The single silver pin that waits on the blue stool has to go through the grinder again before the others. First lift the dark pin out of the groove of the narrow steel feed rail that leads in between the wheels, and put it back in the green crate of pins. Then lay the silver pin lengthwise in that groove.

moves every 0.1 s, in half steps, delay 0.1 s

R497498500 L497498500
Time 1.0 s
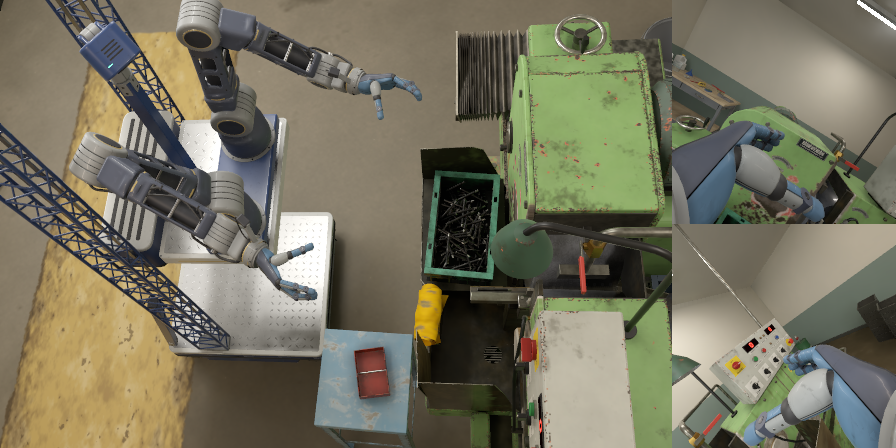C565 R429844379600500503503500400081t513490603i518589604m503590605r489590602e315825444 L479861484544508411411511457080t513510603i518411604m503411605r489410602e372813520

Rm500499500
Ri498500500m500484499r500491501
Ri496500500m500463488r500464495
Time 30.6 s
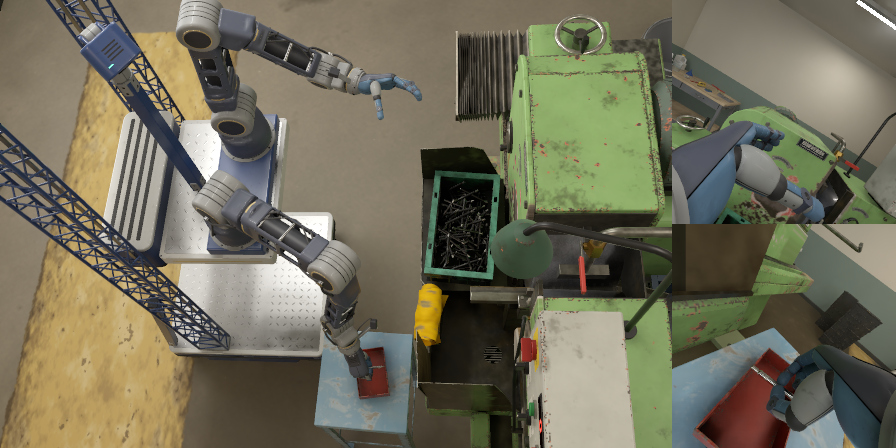C565 R441999365526597502509500400000t515529590i516544591m506537557r492535550e433898400 L479861484544508411411511457080t513510603i518411604m503411605r489410602e372813520

hold
R499498502
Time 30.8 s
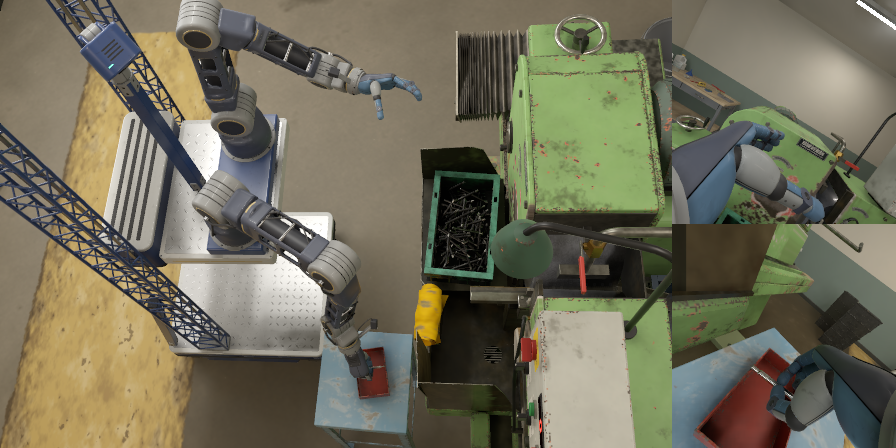C565 R441999365526597502509500400000t515529590i516544591m506537557r492535550e433898400 L479861484544508411411511457080t513510603i518411604m503411605r489410602e372813520

hold
hold
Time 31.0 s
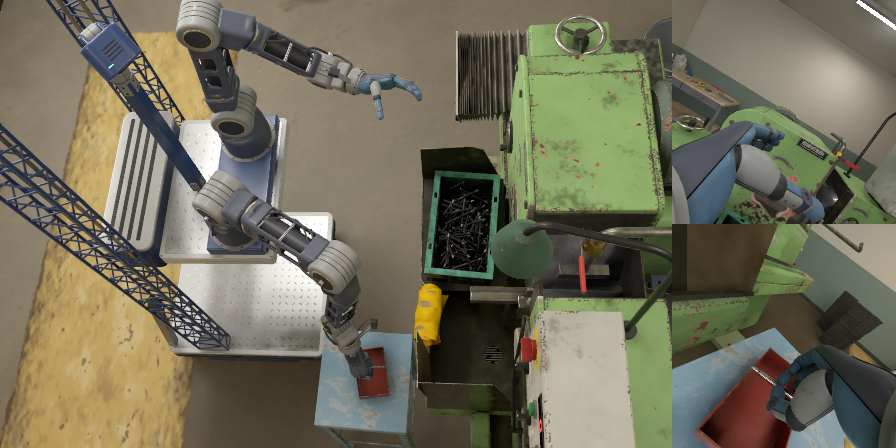C565 R441999365526597502509500400000t515529590i516544591m506537557r492535550e433898400 L479861484544508411411511457080t513510603i518411604m503411605r489410602e372813520

R505470504499504494500
R511440505499508487500
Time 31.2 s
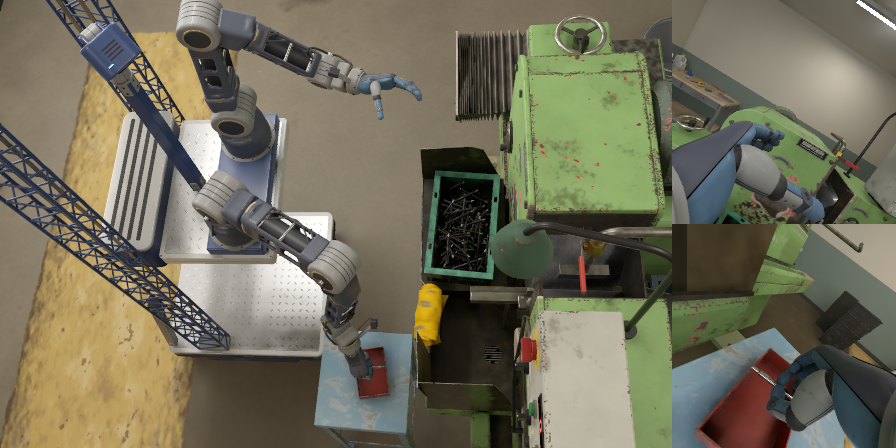C565 R441999365526596502508500400000t515529590i516544591m506537557r492535550e433898400 L479861484544508411411511457080t513510603i518411604m503411605r489410602e372813520

R516418509499510482500
R519402511498512479500
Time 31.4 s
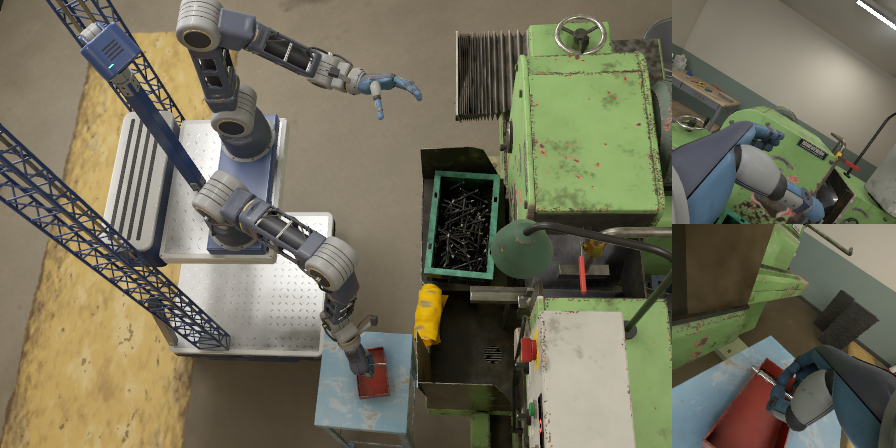C565 R443999366532595501505499400000t515529590i516544592m506537557r492535550e433892400 L479861484544508411411511457080t513510603i518411604m503411605r489410602e372813520

R522394514498514476500
R522394511498514476500
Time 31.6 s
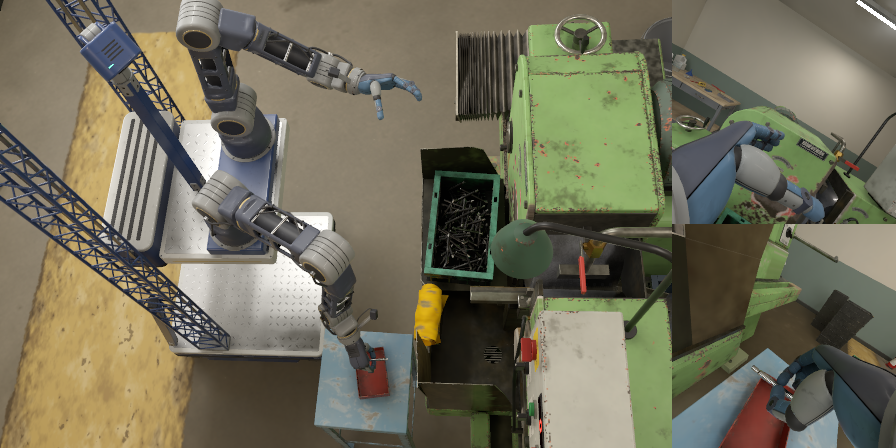C565 R446999367540592498499498400000t515529590i516544592m506537557r492535550e431883400 L479861484544508411411511457080t513510603i518411604m503411605r489410602e372813520

R522396511498514476500
R521396513498514476500
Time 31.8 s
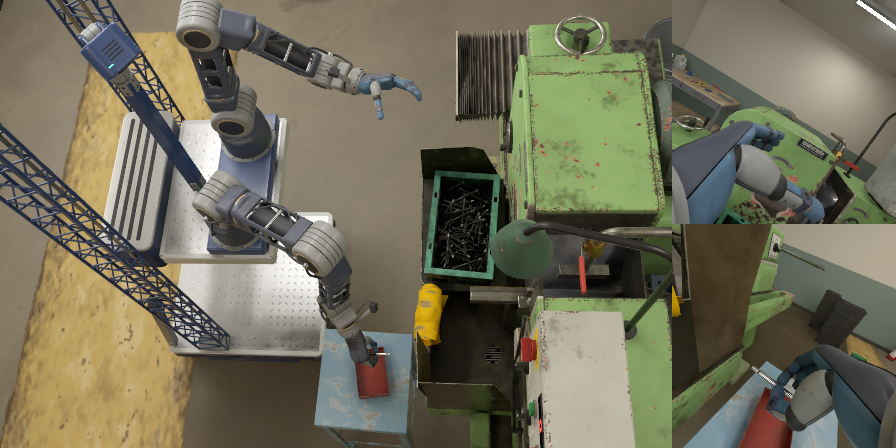C565 R448993368546588495495497400000t515529590i516544592m506537557r492535550e429873402 L479861484544508411411511457080t513510603i518411604m503411605r489410602e372813520

R522396514498512476500
R525396513499512477500
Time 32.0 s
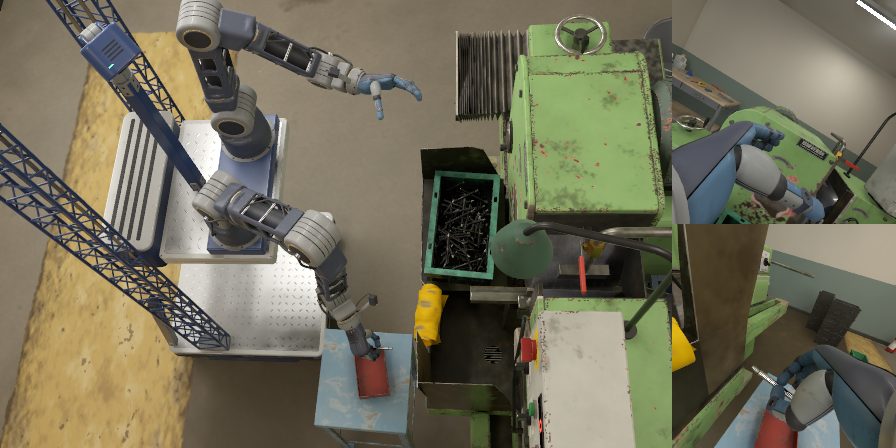C565 R452979369556583491488497401000t515529590i516544592m506537557r492535550e426864405 L479861484544508411411511457080t513510603i518411604m503411605r489410602e372813520

R533398516500512480500
R542404521499510482500
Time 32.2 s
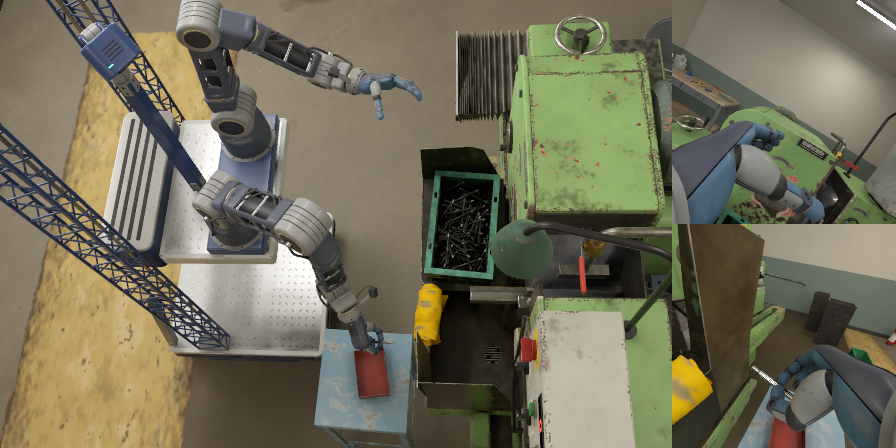C565 R455967370562578488483498401000t515529590i516544592m506537557r492535550e423855408 L479861484544508411411511457080t513510603i518411604m503411605r489410602e372813520

R550412527499506487500
R561418532500502493500
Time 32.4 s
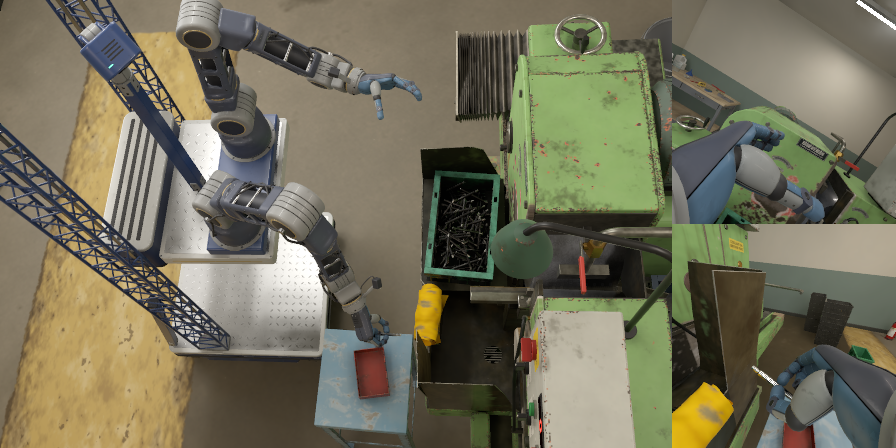C565 R460957373566574485480499402000t515529590i516544592m506537557r492535550e420847414 L479861484544508411411511457080t513510603i518411604m503411605r489410602e372813520

R573428536
R582440540500496503500
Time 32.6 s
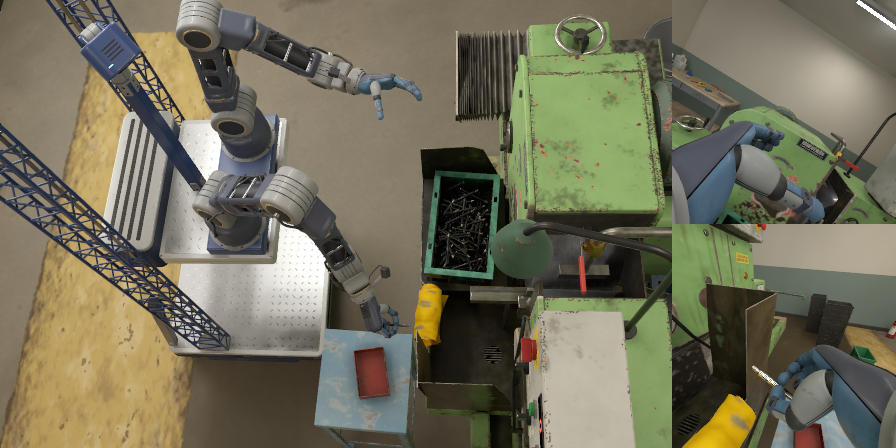C565 R468948376568572485479499402000t515529590i516544592m506537557r492535550e418841421 L479861484544508411411511457080t513510603i518411604m503411605r489410602e372813520

R587452544501494508500
R589458545502492511500
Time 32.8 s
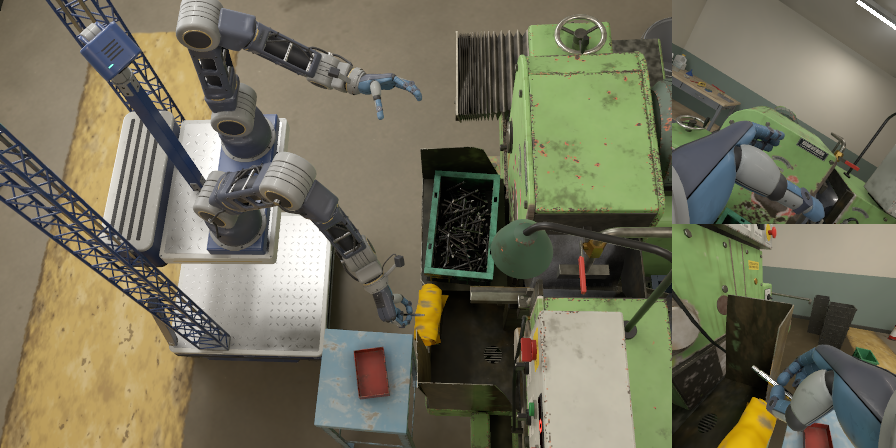C565 R478942381566574487481499402000t515529590i516544592m506537557r492535550e418838428 L479861484544508411411511457080t513510603i518411604m503411605r489410602e372813520

R591462544502490511500
R593464543501490513500
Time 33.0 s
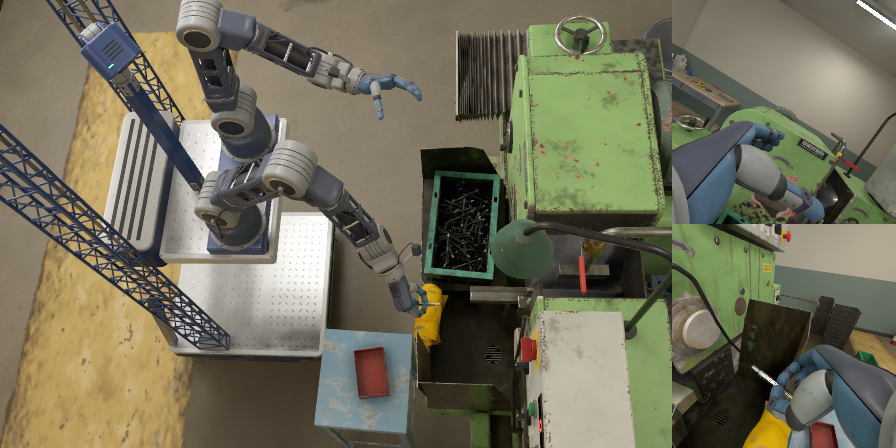C565 R488938386563577489484499401000t515529590i516544592m506537557r492535550e419837434 L479861484544508411411511457080t513510603i518411604m503411605r489410602e372813520

R594472541498492516500
R596480535494494518500t500503498r500500501
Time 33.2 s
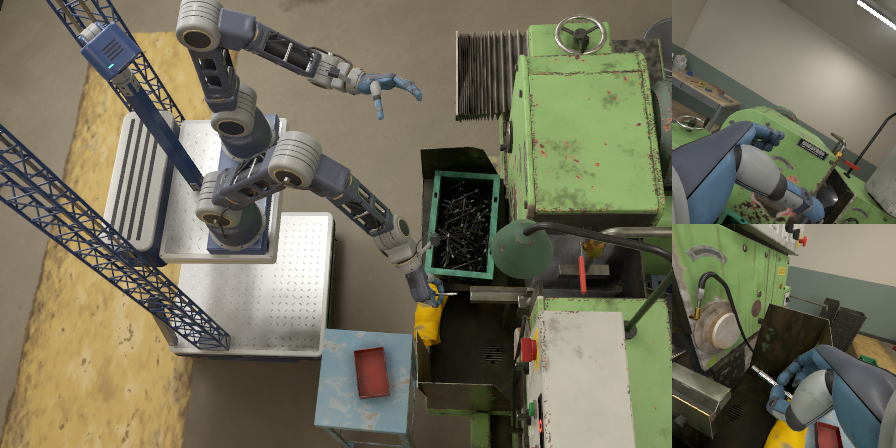C565 R499935391560580492488499401000t515529590i516544592m506537557r492535550e421838440 L479861484544508411411511457080t513510603i518411604m503411605r489410602e372813520

R591496524488498526500
R584510514483502530500
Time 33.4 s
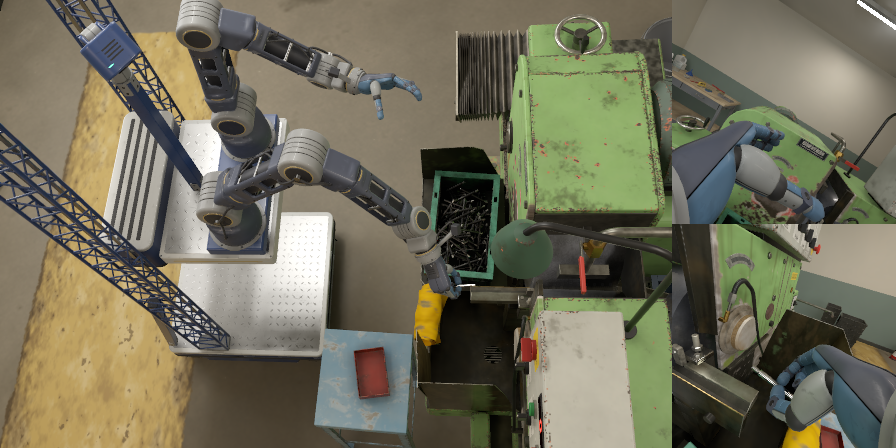C565 R509933394554584490490495401000t515529590i516544592m506537557r492535550e426841443 L479861484544508411411511457080t513510603i518411604m503411605r489410602e372813520

R572522506482504531500
R566526501480504530500
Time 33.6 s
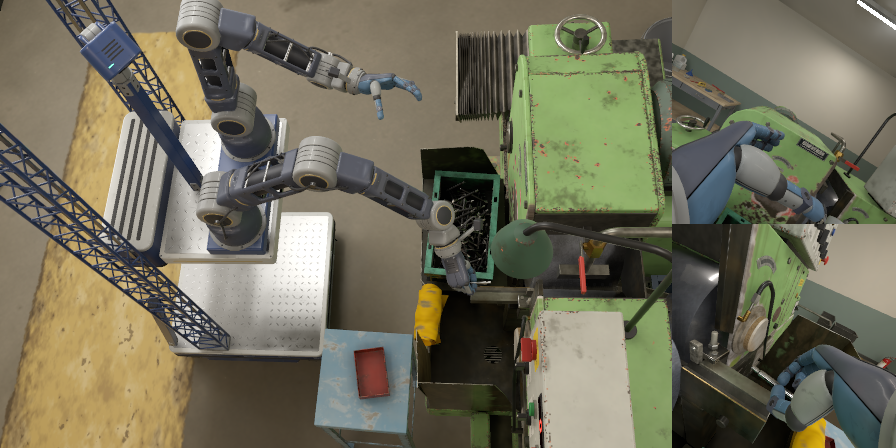C565 R518936395543589484490487401000t515529590i516544592m506537557r492535551e432849443 L479861484544508411411511457080t513510603i518411604m503411605r489410602e372813520

R553532499481502526500
R539538501486502519500
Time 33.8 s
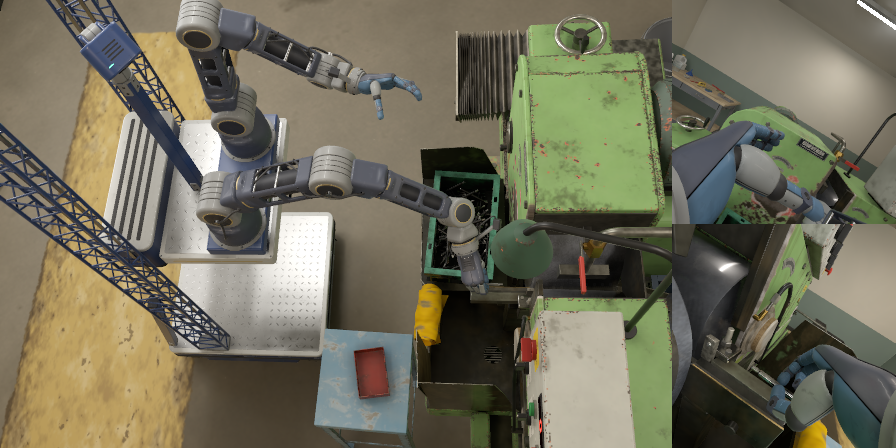C565 R525939395532592477491479403000t515529590i516544592m506537557r492535551e439859442 L479861484544508411411511457080t513510603i518411604m503411605r489410602e372813520

R520536500
R506532499
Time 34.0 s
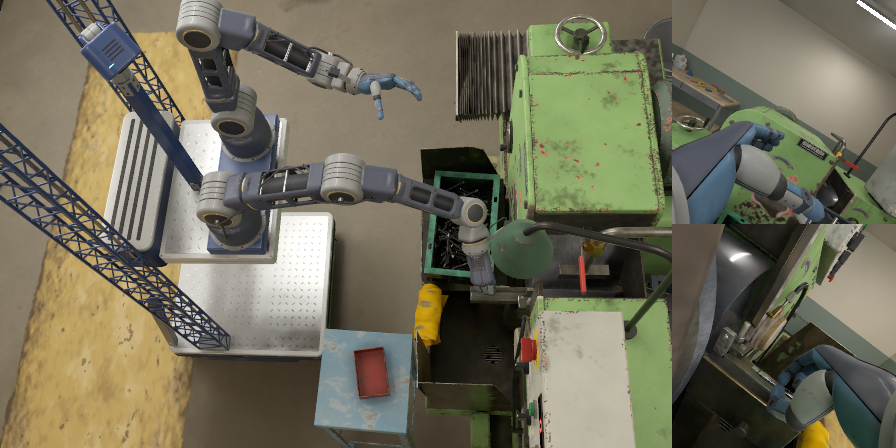C565 R528944395525593473491475404000t515529590i516544592m506537557r492535551e444869442 L479861484544508411411511457080t513510603i518411604m503411605r489410602e372813520

R498522499
R497518500
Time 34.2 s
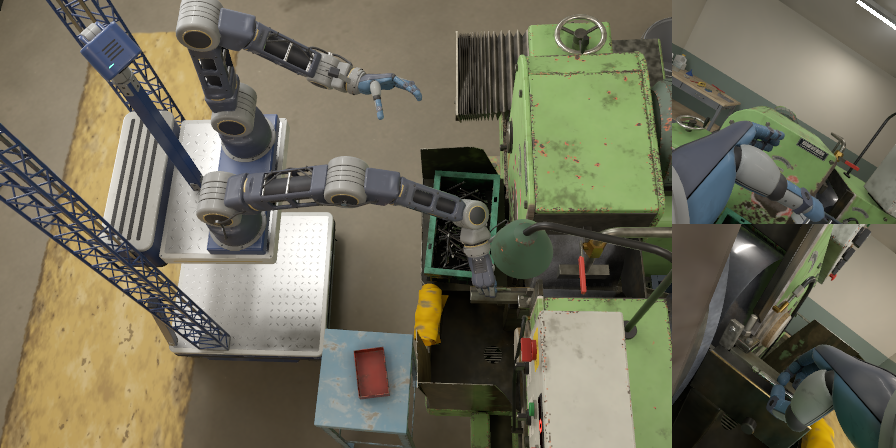C565 R529947394525593473491474404000t515529590i516544592m506537557r492535551e445873442 L479861484544508411411511457080t513510603i518411604m503411605r489410602e372813520

hold
R497506500
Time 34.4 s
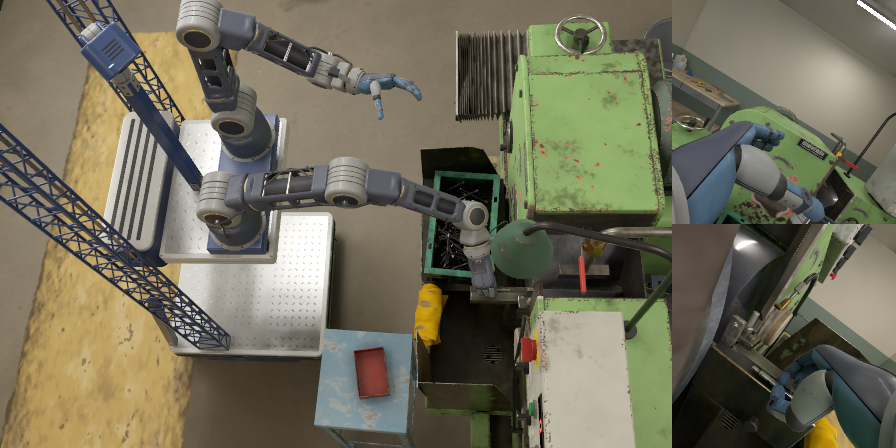C565 R529948394526593473491474404000t515529590i516544591m506537557r492535551e445874442 L479861484544508411411511457080t513510603i518411604m503411605r489410602e372813520

hold
hold
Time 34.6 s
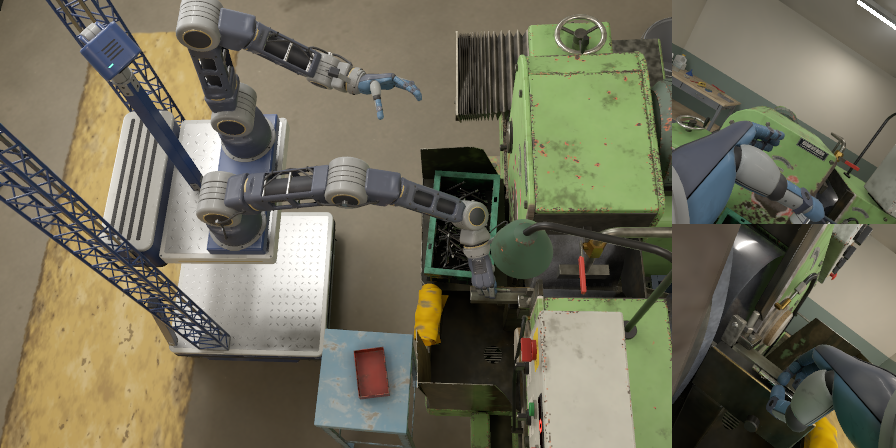C565 R529948394526593473491474404000t515529590i516544591m506537557r492535551e445874442 L479861484544508411411511457080t513510603i518411604m503411605r489410602e372813520

R497504500500500503500t500502499i500498500
Rt500501500i500499500
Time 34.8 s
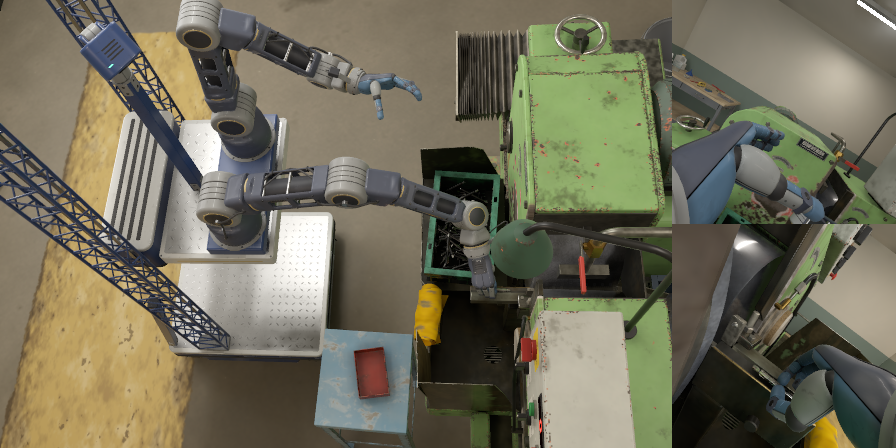C565 R529948394526593473491474404000t515529590i516544591m506537557r492535551e445874442 L479861484544508411411511457080t513510603i518411604m503411605r489410602e372813520

Rt500498500i500502500
Rt500496500i499504500
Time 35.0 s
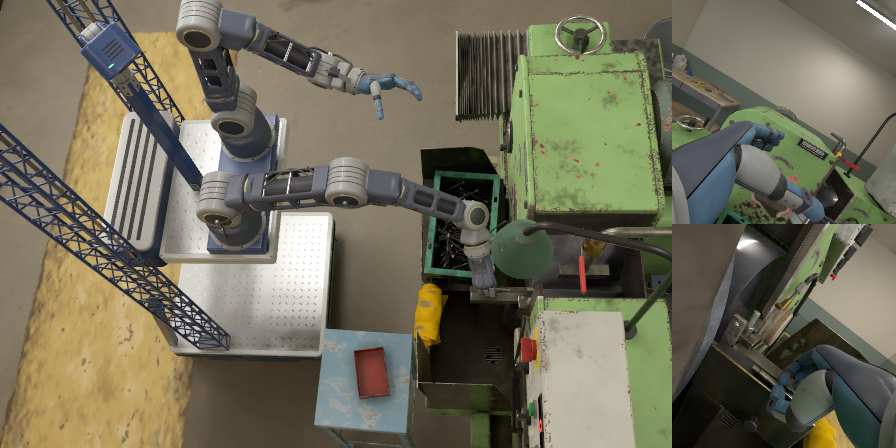C565 R529948394525593473491474404000t515528590i516544591m506537557r492535551e445874442 L479861484544508411411511457080t513510603i518411604m503411605r489410602e372813520

R497504500t499491500i498513501m500500501r500500501
Rt498479501i496528500m500499503r500499503
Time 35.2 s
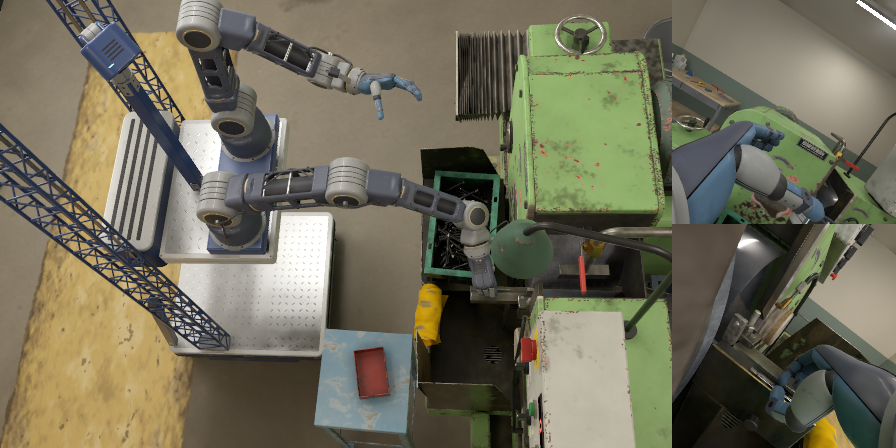C565 R529949394525593473491474404002t515527589i516546590m506537557r492535551e446875442 L479861484544508411411511457080t513510603i518411604m503411605r489410602e372813520

Rt497470507i497534504m500499503r500499503
Rt498482505i498530502m500500504r500499503
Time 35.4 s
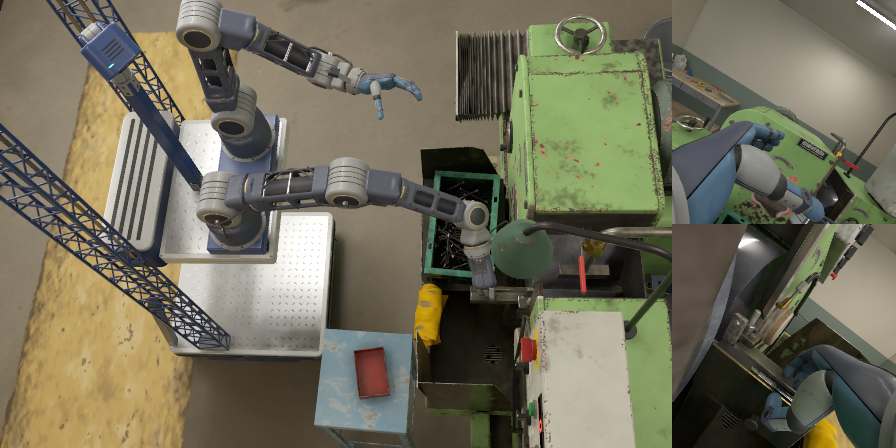C565 R529949394525593473491474404023t514514591i514563591m506536559r492534553e446875442 L479861484544508411411511457080t513510603i518411604m503411605r489410602e372813520

Rt499494503i499522502r500500502
Rt500503500i500500503
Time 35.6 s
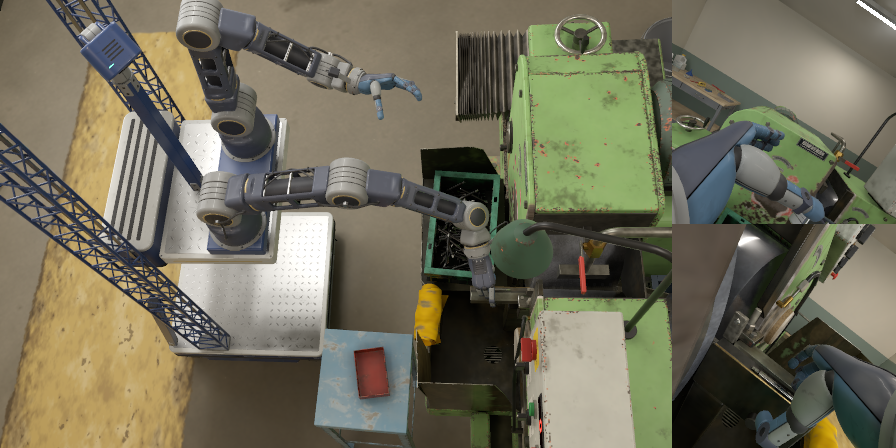C565 R529949394525593473491474404046t512501596i512583593m506536561r492534554e446875442 L479861484544508411411511457080t513510603i518411604m503411605r489410602e372813520

Ri500490503r500500501
Rt500502500i500487502m500500501
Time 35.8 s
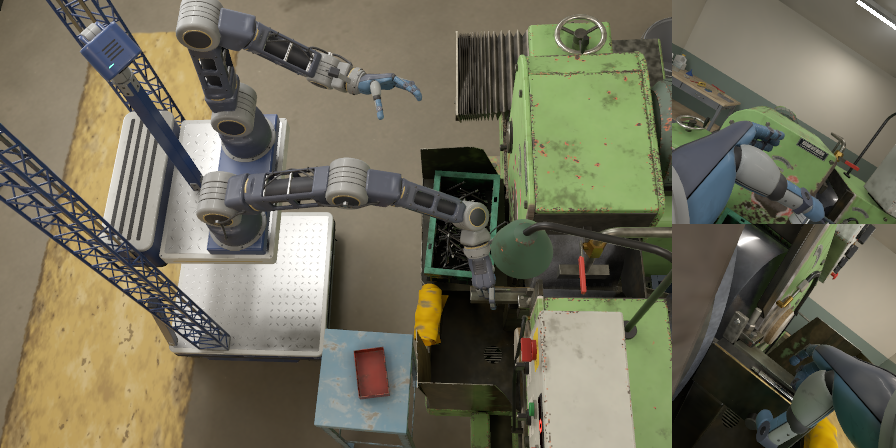C565 R529949394525593473491474404045t512503596i512584595m506537562r492534555e446875442 L479861484544508411411511457080t513510603i518411604m503411605r489410602e372813520

Ri500493501
hold
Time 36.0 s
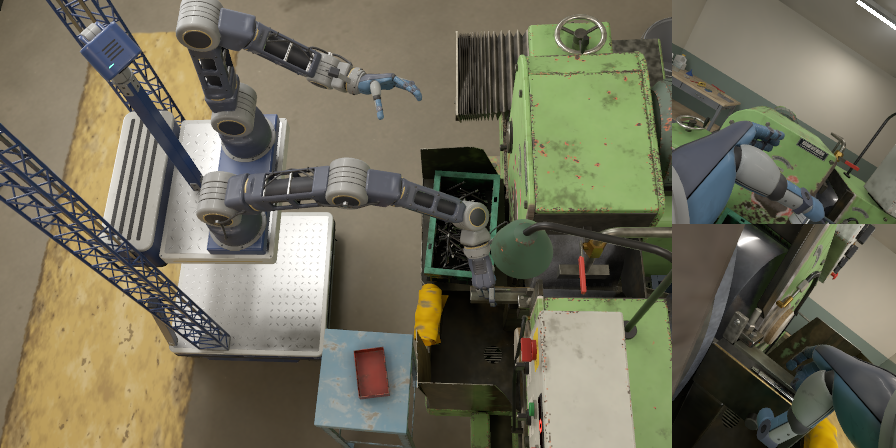C565 R529949394525593473491474404040t513504596i512576596m506537562r492534555e446875442 L479861484544508411411511457080t513510603i518411604m503411605r489410602e372813520

R497490500
R497474500
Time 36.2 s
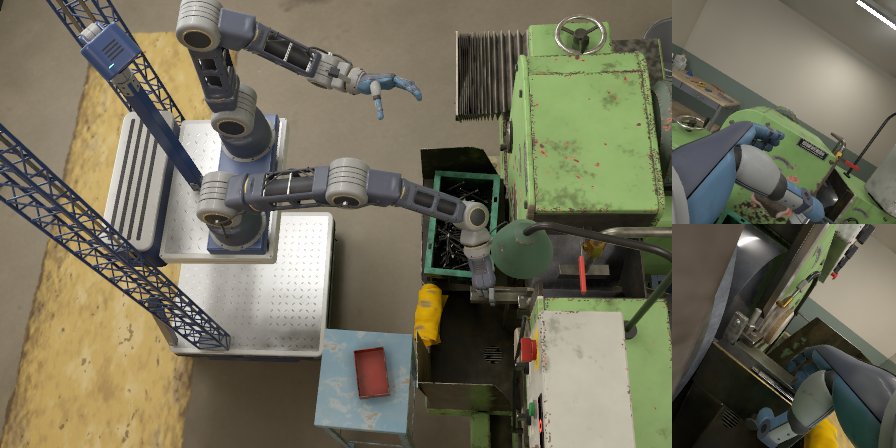C565 R529949394525593473491474404039t512504596i512575597m506537562r492534555e446875442 L479861484544508411411511457080t513510603i518411604m503411605r489410602e372813520

R492462497501498496500
R478454489505496489500
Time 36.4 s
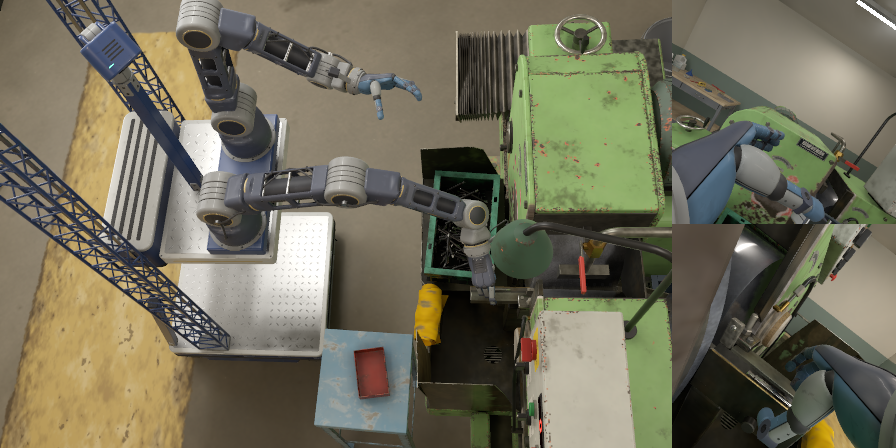C565 R529946394525593473491474404039t512504596i512574597m506537562r492534555e445873442 L479861484544508411411511457080t513510603i518411604m503411605r489410602e372813520

R463454483510494483500
R451462476513492475500
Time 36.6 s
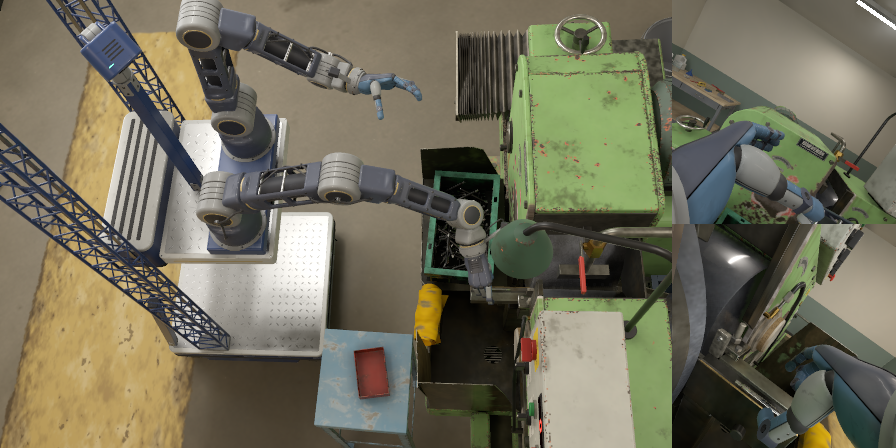C565 R526941393531592476492477403039t512504596i512574597m506537562r492534555e442867441 L479861484544508411411511457080t513510603i518411604m503411605r489410602e372813520

R443468476514492471500
R440470474514492471500
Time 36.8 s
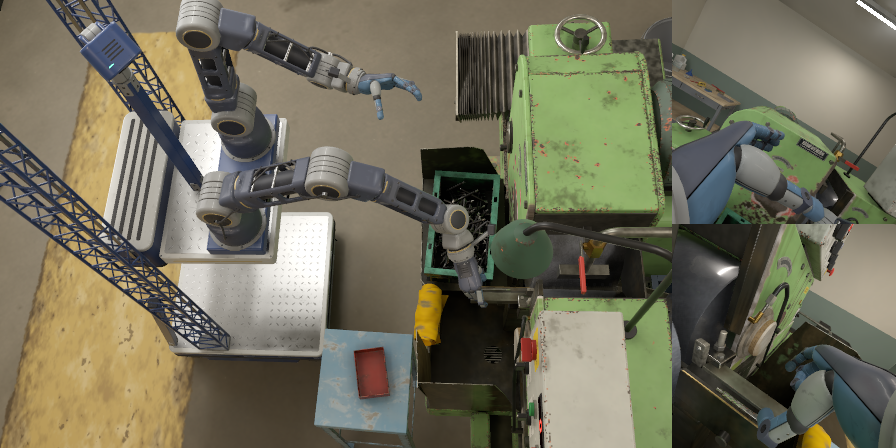C565 R521937390541589481493483402039t512504596i512574597m506537562r492534555e437857440 L479861484544508411411511457080t513510603i518411604m503411605r489410602e372813520

R442470475516490472500
R446472475516492475500
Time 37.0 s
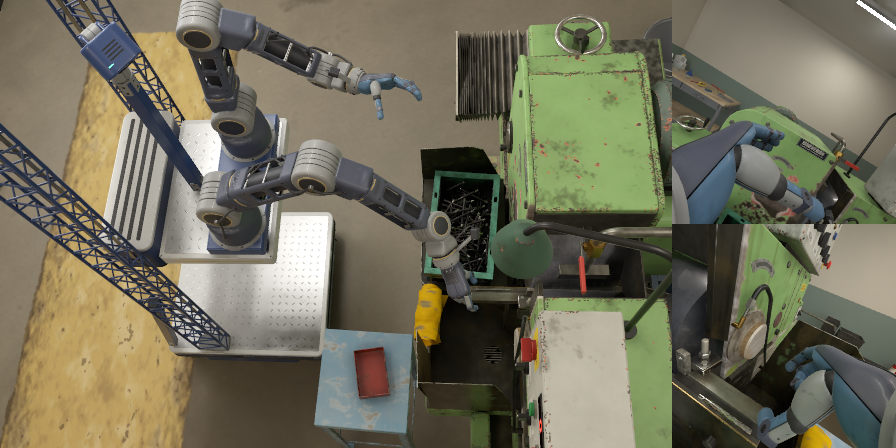C565 R515934388551585488495489401039t512504596i512574597m506537562r492534555e431849440 L479861484544508411411511457080t513510603i518411604m503411605r489410602e372813520

R451476479514494478500
R459482482511494481500
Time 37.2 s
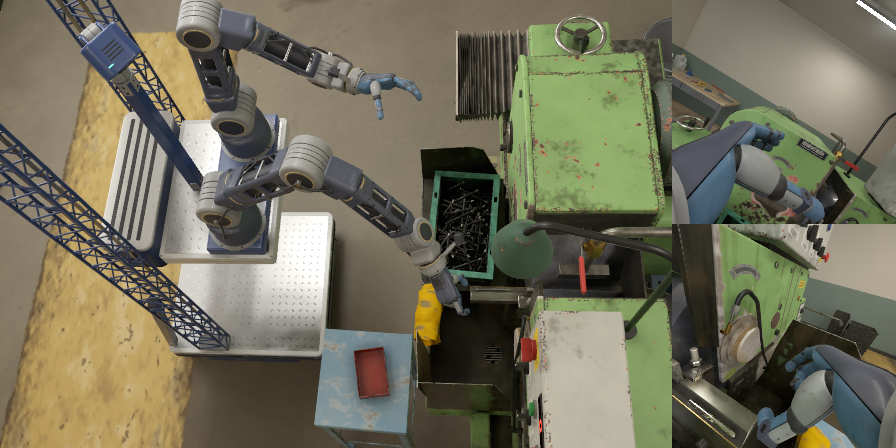C565 R509931386559580494497495400039t512504596i512574597m506537562r492534555e427843440 L479861484544508411411511457080t513510603i518411604m503411605r489410602e372813520

R468486486509494484500
R481490491
